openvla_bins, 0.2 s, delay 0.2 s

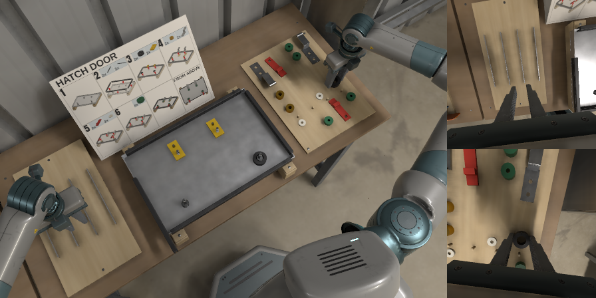R 373 -232 1337, 0 37 93, 85 -50 20, 40. L -384 191 1035, 0 37 93, 84 -50 20, 26. Base. Camera 1169, 0 -37 -93

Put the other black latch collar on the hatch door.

97 149 105 128 128 128 60 128 128 128 128 128 128 51 128 128 128
